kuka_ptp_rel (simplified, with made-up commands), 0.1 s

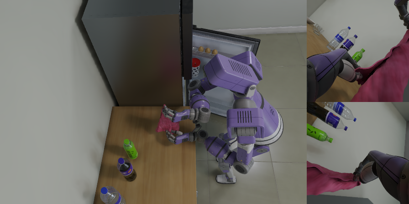R joints 76 0 -78 116 -43 -93 -12, 477 103 1205, 88 -47 4, 43 85 31, 0, tips 15 39 125, 21 51 126, 9 53 127, -13 47 122. L joints 8 18 -28 116 98 43 -17, 476 126 976, 90 -43 -7, -43 -86 -26, 0, tips 16 -38 125, 22 -50 126, 4 -45 125, -13 -47 122. Torso joints 475. Camera 285 829 2410, 18 -53 -83, -98 -15 -12

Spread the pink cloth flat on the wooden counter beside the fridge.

R: PTP_REL {A1 -0.35, A2 -0.13, A3 0.53, A4 0.09, A5 0.24, A6 0.37, A7 0.91}
L: PTP_REL {A1 -0.21, A2 1.25, A3 0.69, A4 0.67, A5 0.96, A6 -0.72, A7 -0.83}
